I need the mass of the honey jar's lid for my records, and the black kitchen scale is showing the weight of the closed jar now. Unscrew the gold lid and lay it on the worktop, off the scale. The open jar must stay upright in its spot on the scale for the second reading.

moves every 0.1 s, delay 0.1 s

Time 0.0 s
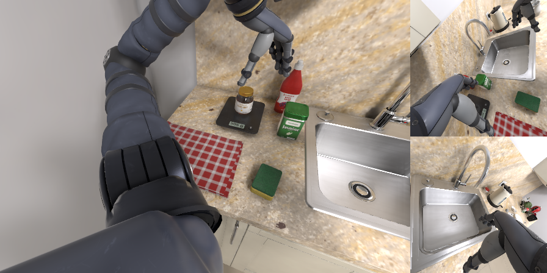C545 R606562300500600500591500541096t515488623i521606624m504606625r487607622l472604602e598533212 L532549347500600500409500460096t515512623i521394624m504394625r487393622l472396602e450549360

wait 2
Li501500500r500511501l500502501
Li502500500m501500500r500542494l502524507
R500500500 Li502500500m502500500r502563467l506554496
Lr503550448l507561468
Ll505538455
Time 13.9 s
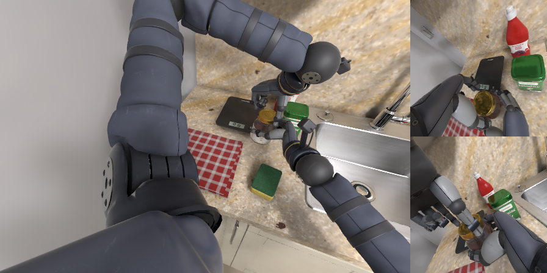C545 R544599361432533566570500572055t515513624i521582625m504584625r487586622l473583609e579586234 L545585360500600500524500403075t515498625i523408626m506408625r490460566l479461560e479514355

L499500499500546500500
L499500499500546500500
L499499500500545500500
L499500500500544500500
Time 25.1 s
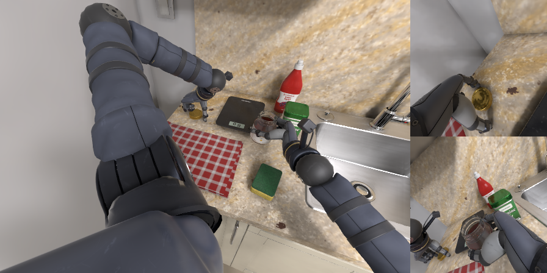C545 R544599361432533566570500572055t515513624i520582625m504584625r487586621l473583609e579586234 L489620405500600500573500432087t515501624i524404625m506395624r490460562l478460557e448529354

Lm500510501r500500502l501501502
Lt500499500m500509500r500500502
Lm500507500
Lm500505500l500500501
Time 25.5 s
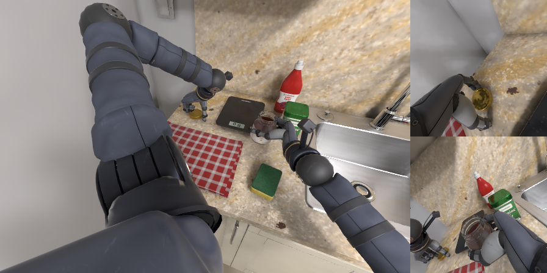C545 R544599361432533566570500572055t515513624i520582625m504584625r487586621l473583609e579586234 L489620405500600500573500432077t515498624i524408625m506405625r490460566l479461559e448529355

L500496499m500501500
L500490499
L502481498500502500500
L505472496500504500500
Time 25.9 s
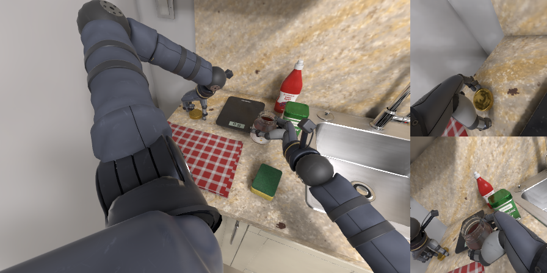C545 R544599361432533566570500572055t515513624i520582625m504584625r487586621l473583609e579586234 L489618404500600500573500432075t515498624i524408625m506408625r490460566l479461560e448527354

L512466493500507500500
L522464488500512500500
L529465483499516500500
L531467481499518500500
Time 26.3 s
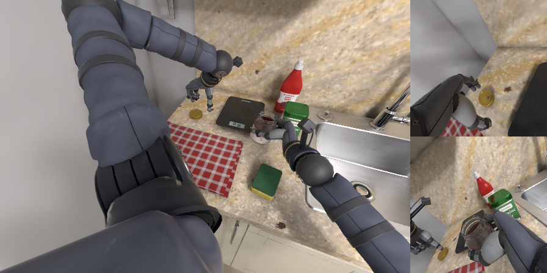C545 R544599361432533566570500572055t515513624i520582625m504584625r487586621l473583609e579586234 L497603401500600500562500422075t515498624i524408625m506408625r490460566l479461560e447520350

L532470479500519499500e500488493
L532472477500519499500
L533474475500518500500
L533475475500518500500
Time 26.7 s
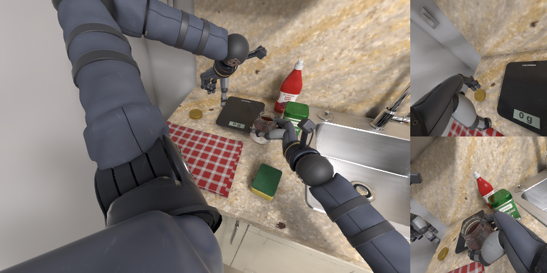C545 R544599361432533566570500572055t515513624i520582625m504584625r487586621l473583609e579586234 L511590391500600500538500407075t515498624i524408625m506408625r490460566l479461560e446516347

L533478473500518500500
Rl500496500 L533480471500518499500e507495500
L533483469499518499500e510493500
L533484468499519499500
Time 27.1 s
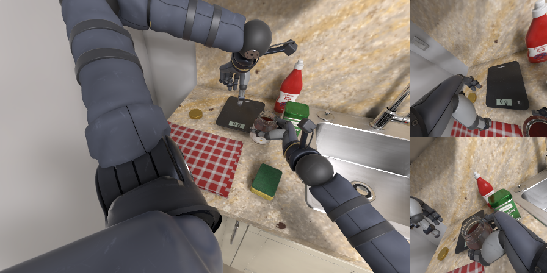C545 R544599361432533566570500572055t515513624i520582625m504584625r487586621l472583609e579586234 L526580379500600500511500401075t515498624i524408625m506408625r490460566l479461560e449513347

Rl500495501 L533487467500518500500
L532489466500518500500
L528492469499516499500
L520494477500511499500
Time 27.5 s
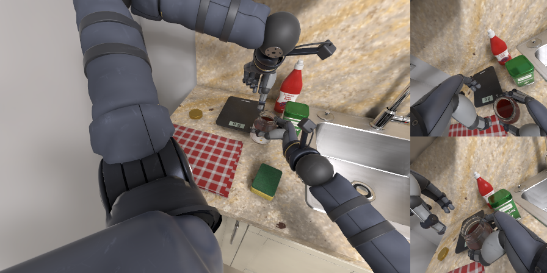C545 R544599361432533566570500572055t515513624i520582625m504584625r487586621l472583609e579586234 L540575365500600500483500401075t515498624i524408625m506408625r490460566l479461560e456509348

L511497486500506499500
L505499494
hold
hold
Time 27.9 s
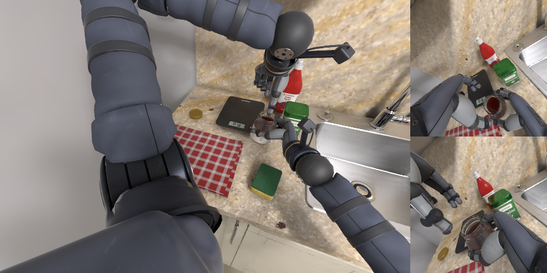C545 R544599361432533566570500572055t515513624i520582625m504584625r487586621l472583609e579586234 L545574360500600500476500403075t515498624i524408625m506408625r490460566l479461560e460507347

hold
L500505499t500495500i500505500m500505500
L501512498
L502519497t500495500i500505500m500505500
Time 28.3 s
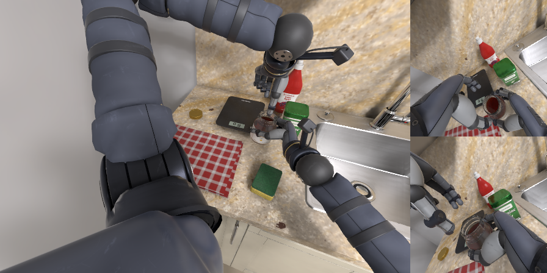C545 R544599361432533566570500572055t515513624i520582625m504584625r487586621l472583609e579586234 L545576360500600500476500403070t515496624i524411625m506411625r490460566l479461560e460507348

L503523497t500495500i500505500m500505500
L503521498t500495500i500505500m500505500
L502515498t500495500i500505500m500505500
L500507498t500495500i500505500m500505500
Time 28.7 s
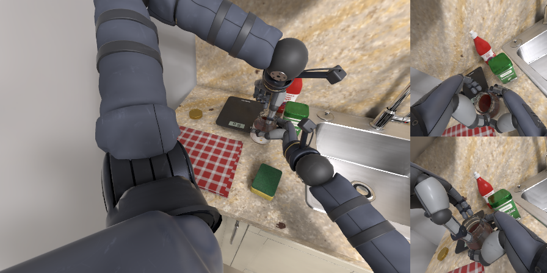C545 R544599361432533566570500572055t515513624i520582625m504584625r487586621l472583609e579586234 L546585359500600500476500403058t515490624i524417625m506417625r490460566l479461560e464509350

Rr500491499l502496500 Lt500496500i500505500m500505500
Lt500496500i500505500m500505500
L500500499t500496500i500500499m500505500
L500500499t500499500i500501500m500501500
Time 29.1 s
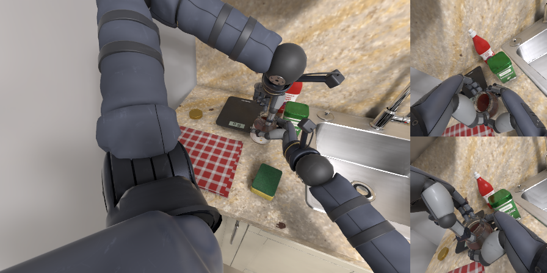C545 R544599361432533566570500572055t515513624i520582625m504584625r486586621l473583609e579586234 L546586359501600500476500403049t515486624i524422626m506422625r490460566l479461560e465509350

Lt501480497i499510499m500509498r500500498l500500498
Lt503460488i498521496m500519494r500500497l501500497
Rr501491499l500495501 Lt505449478i498528492m499526490r500500497
Lr500500497l501499497
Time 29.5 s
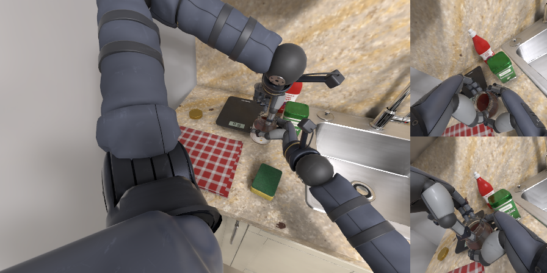C545 R544599361432533566570500572055t515513624i520582625m504584625r486586621l473583609e579586234 L546586359501600500476500403045t516482624i524423625m506423625r490460564l479461558e465509350

Lt505449477i497530491m499529489r500500497
Lr500500497l500500498
Lr500500497l500500498
hold
